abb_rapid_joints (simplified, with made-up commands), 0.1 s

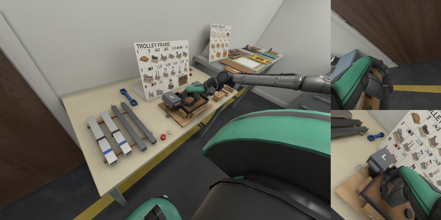R joints 62 120 -71 116 120 -31 -29, 390 -495 826, 0 0 -100, 98 22 0, 16, tips 12 33 123, 24 63 125, 7 64 125, -10 41 58, -22 41 52. L joints -34 61 72 127 65 -86 33, 391 497 929, 0 0 -100, -90 -44 0, 31, tips 15 -24 125, 24 -70 125, 6 -70 125, -10 -40 66, -21 -39 60. Torso joints 157. Base. Head -42 34. Camera 169 -59 1199, 46 -55 -69, -65 -74 16
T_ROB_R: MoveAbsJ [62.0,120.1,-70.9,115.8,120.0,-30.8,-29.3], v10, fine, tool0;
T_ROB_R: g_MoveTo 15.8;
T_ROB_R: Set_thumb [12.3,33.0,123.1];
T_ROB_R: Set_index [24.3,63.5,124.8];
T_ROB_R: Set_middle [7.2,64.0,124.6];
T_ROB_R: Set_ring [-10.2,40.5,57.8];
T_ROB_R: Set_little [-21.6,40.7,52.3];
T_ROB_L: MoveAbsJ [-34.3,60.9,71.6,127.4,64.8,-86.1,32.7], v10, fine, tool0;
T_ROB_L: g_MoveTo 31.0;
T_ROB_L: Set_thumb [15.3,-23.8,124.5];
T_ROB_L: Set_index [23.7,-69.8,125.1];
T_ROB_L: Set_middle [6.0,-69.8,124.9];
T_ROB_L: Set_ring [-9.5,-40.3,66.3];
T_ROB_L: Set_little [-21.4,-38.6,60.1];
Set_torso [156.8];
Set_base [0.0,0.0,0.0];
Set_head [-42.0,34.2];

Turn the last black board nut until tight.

T_ROB_R: MoveAbsJ [55.4,122.7,-67.3,118.8,113.9,-25.0,-15.6], v300, fine, tool0;
T_ROB_R: g_MoveTo 0.5;
T_ROB_R: Set_thumb [19.7,61.4,111.1];
T_ROB_R: Set_index [21.4,47.6,119.6];
T_ROB_R: Set_middle [5.4,49.5,118.1];
T_ROB_R: Set_ring [-10.1,41.0,57.1];
T_ROB_R: Set_little [-21.3,41.1,51.3];
T_ROB_L: g_MoveTo 30.8;
T_ROB_L: Set_thumb [15.4,-23.5,124.6];
T_ROB_L: Set_index [23.7,-70.5,124.8];
T_ROB_L: Set_middle [6.4,-69.9,124.9];
T_ROB_L: Set_ring [-9.5,-40.3,66.5];
T_ROB_L: Set_little [-21.1,-38.6,59.8];
